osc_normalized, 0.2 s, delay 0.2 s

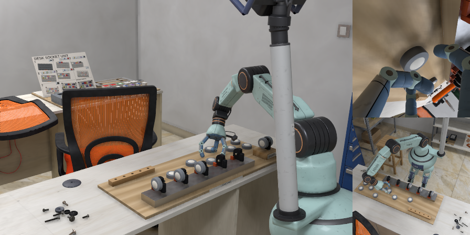R 490 -123 33, -30 52 -80, -40 69 60, 60, tips 0 24 112, 39 23 147, -39 22 147. Base. Camera -651 1129 748, 71 -64 -30, -67 -75 2

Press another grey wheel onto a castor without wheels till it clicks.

[-0.001, 0.006, -0.020, 0.000, 0.000, 0.000, 0.16, 0.000, 0.000, 0.006, 0.000, 0.000, 0.000, 0.000, 0.000, 0.000, 0.000, 0.000, 0.000]
